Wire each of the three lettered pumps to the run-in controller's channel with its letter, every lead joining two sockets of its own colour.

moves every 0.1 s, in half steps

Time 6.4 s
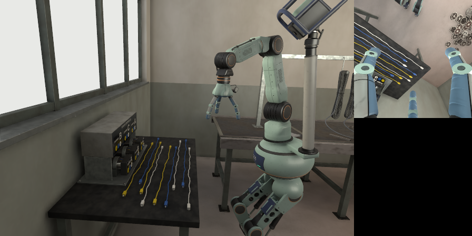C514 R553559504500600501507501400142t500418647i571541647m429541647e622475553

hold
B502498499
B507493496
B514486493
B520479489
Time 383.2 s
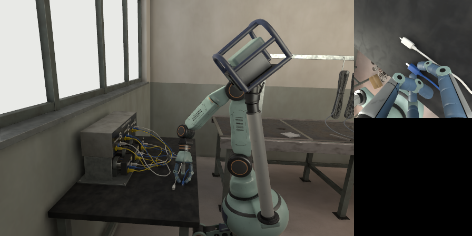C514 R511647502496591460509540591028t500528602i517509647m484509646e570527504

R500502500
hold
hold
hold
hold
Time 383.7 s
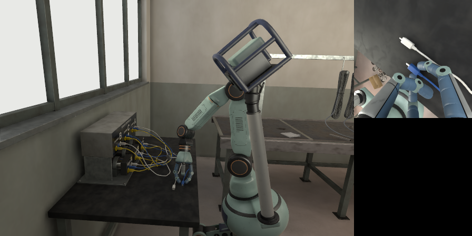C514 R511647502496591460509541591028t500528602i517509647m484509646e569527504

Ri487493498m513493498
hold
hold
Ri484493494m516493494
Ri480493491m519493491
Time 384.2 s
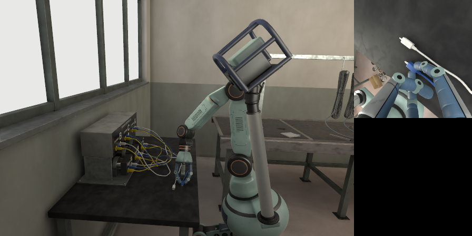C514 R511647502496591460509541591019t500528602i512503648m488503648e569527504

hold
Ri481497491m519497491
Ri482499492m519498492
hold
hold
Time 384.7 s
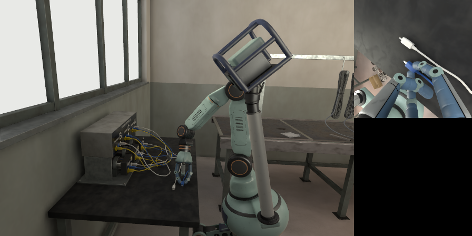C514 R511647502496591460509541591019t500528602i511501648m488501648e569527504

R500494500
R498486500498502500500
R494470502498508500500
R490456505500514498500
R484442505500520498500
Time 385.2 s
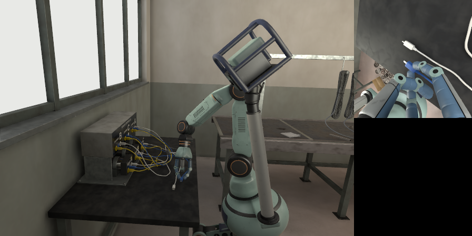C514 R509639503494591460516541590019t500528602i511501648m488501648e574526502

R476432508498528498500
R471428512498534498500
R465428514498536496500
R461428517496536496500
R457432517496536498500
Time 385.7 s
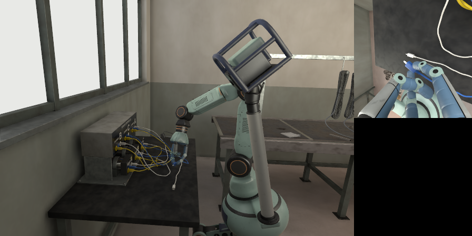C514 R500620506483591461544542579019t500528602i511501648m488501648e582526498

R451438517498536498500
R447442517496536498500
R439454520496536498500
R433464520496538498500
R429472519496538498500
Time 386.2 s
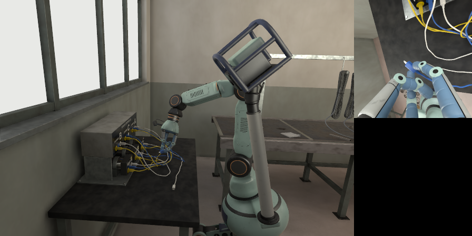C514 R484607512473590466569543558019t500528602i511501648m488501648e579526499

R427476519496536500500
R423480519496536500500
R423482521498536500500
R423484521498536500500
R423488523496536500500
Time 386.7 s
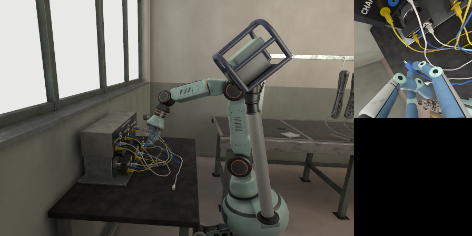C514 R463602517464590475585543531019t500528602i511501648m488501648e567527505

R423494525496538500500
R423498525496538502500
R429504521496536502500
R435512518496534502500
R445522514498530502500
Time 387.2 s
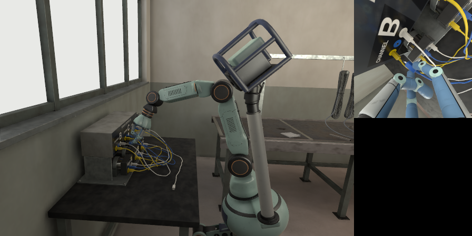C514 R443603524457589485590544500019t500528602i511501648m488501648e554530509

R454526509498522502500
R464520504498514502500
R472514502500508500500
R482506501500504500500
R490502501
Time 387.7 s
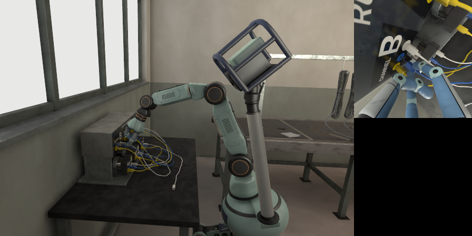C514 R435608525455589488589544490019t500528602i511501648m488501648e546533511

hold
R500500500
hold
hold
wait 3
R494502500502500500500
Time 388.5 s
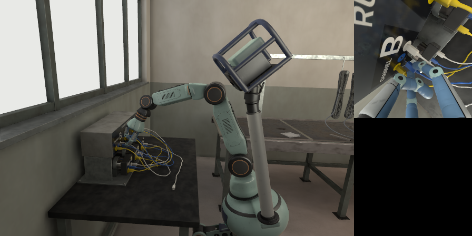C514 R435608525455589488589544491019t500528602i511501648m488501648e546533511

R490502501502500498500
R488502501
R486502501500500498500
R486500501
R486498501
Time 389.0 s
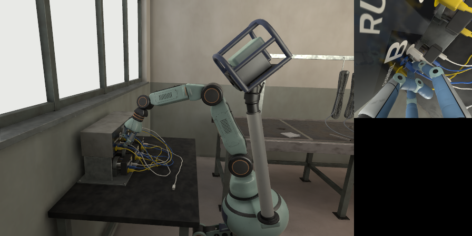C514 R432608525457589489590543491019t500528602i511501648m488502648e542535512

R486496501
R484500501
hold
R494502500
R500502500
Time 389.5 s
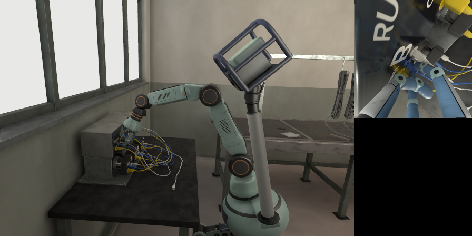C514 R430607525457590489590542491020t500528602i512505649m488505649e540536512

R502504500
R502504500
hold
hold
Ri502502500m498502500
Ri510506500m493504500
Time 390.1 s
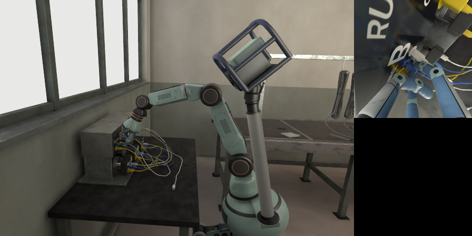C514 R431608525456589489590543491020t500528602i512503649m488504649e541536512

Ri511507499m490506500
Ri511507499m491506500
Ri513506501m499501501
Ri511504504m505497501
Ri504500504m510493500
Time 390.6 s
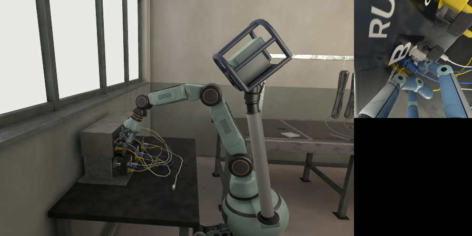C514 R431608525456589489590543491031t500528602i520509647m481509650e541535512

Ri495494502m509493499
Ri491491500m503498499
Ri491491500m498501500
Ri492491499m495503499
Ri495494499m494504499
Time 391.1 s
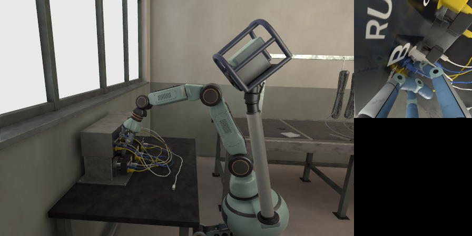C514 R431608525457589489590543491022t500528602i512502650m485505649e541536512

Ri500498498m495505499
Ri508506499m498503500
R504500500500500504500i509510500m502500501
R510502499501500510500i508511499m503497501
R514506501501502514500i509511500
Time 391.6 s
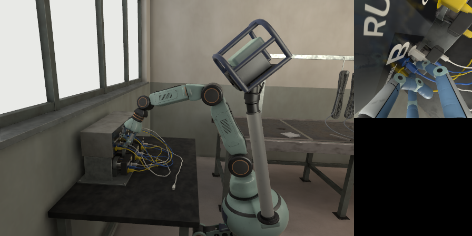C514 R431608525453588489588546491028t500528602i517507648m483508649e543534511

R516510503501504518500i505505500m502499500
R514512503501502516500i501500501m501500499
R512510503501502510500i498498501
Rm500501499
R502504502i500502501m500502499
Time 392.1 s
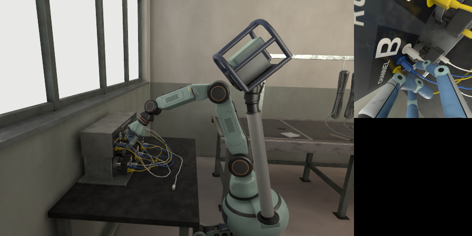C514 R434610526444582491583555490026t500528602i516506647m484506648e550532510

hold
hold
Ri494500500m505499499
Ri488497497m512494496
Rm516492495
Ri493497498m517491493
